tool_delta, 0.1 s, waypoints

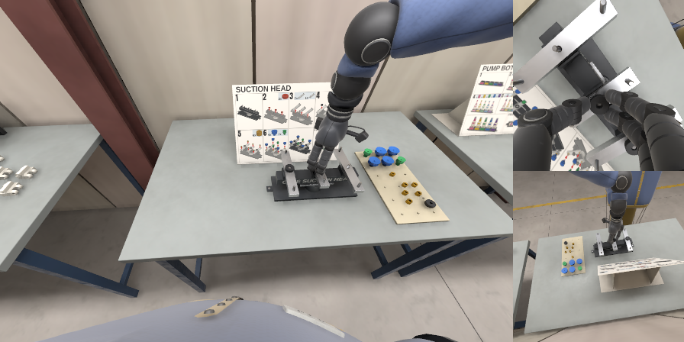R 207 448 420, 1 100 0, -60 0 -80, 19, tips 0 -22 177, 15 19 178, -15 19 178. Base. Camera 576, 0 76 66, 100 0 0

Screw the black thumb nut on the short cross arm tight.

R499501500499500569485t500510497i500495498m500495498 B500500500
